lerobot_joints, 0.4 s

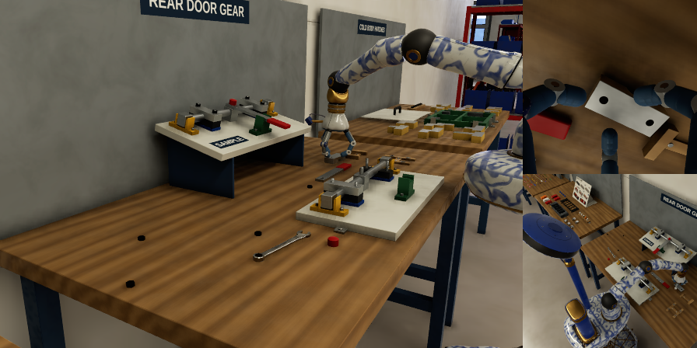R joints -4 68 -36 56 39 64 68, 672 -116 25, 3 2 -100, -12 -99 -3, 52, tips 0 -34 134, 29 17 135, -30 17 136. Torso joints 579. Base. Camera 87 1317 376, 50 -82 -26, -85 -52 0
{"j1.pos": -4.3, "j2.pos": 68.2, "j3.pos": -35.7, "j4.pos": 56.3, "j5.pos": 39.0, "j6.pos": 64.1, "j7.pos": 67.7, "grip.pos": 37, "thumb_x.pos": 0.0, "thumb_y.pos": -33.7, "thumb_z.pos": 134.3, "index_x.pos": 29.3, "index_y.pos": 17.2, "index_z.pos": 135.5, "middle_x.pos": -30.1, "middle_y.pos": 17.1, "middle_z.pos": 135.7, "t1.pos": 579.0, "forward.pos": 0.0, "left.pos": 0.0, "turn_left.pos": 0.0}

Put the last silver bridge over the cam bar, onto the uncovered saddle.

{"j1.pos": -4.1, "j2.pos": 69.8, "j3.pos": -35.1, "j4.pos": 56.1, "j5.pos": 39.3, "j6.pos": 62.6, "j7.pos": 67.6, "grip.pos": 37, "thumb_x.pos": 0.0, "thumb_y.pos": -33.8, "thumb_z.pos": 134.2, "index_x.pos": 29.6, "index_y.pos": 17.4, "index_z.pos": 135.6, "middle_x.pos": -30.3, "middle_y.pos": 17.3, "middle_z.pos": 135.7, "t1.pos": 579.0, "forward.pos": 0.0, "left.pos": 0.0, "turn_left.pos": 0.0}
